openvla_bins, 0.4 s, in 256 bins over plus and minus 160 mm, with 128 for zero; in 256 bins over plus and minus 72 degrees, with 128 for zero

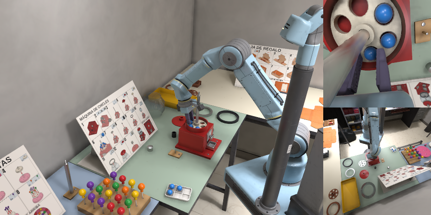R 135 67 1447, 23 90 37, -51 43 -75, 25. Base. Camera 918, 0 -86 -50

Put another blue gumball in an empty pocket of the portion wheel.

125 121 123 128 128 128 88 128 128 128
